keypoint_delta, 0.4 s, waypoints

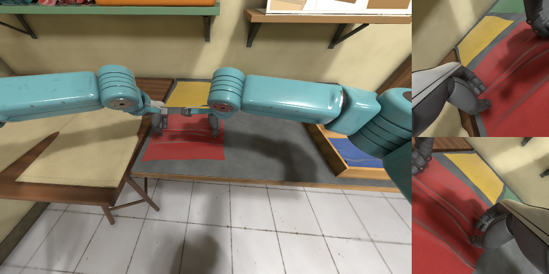R 31 338 355, 0 100 -4, 7 4 100, 20, tips 16 29 124, 21 63 124, 4 65 125. L -155 338 365, 0 100 -4, -7 -4 -100, 22, tips 15 -28 124, 21 -64 125, 4 -66 125. Base. Head 4 46. Camera 353, 0 72 69, 100 0 0

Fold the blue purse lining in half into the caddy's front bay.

R501502509498497479501501514t499492500i500511501m500507501 L500502508499498483501501509t500504500i501489501m500493501 B500500500
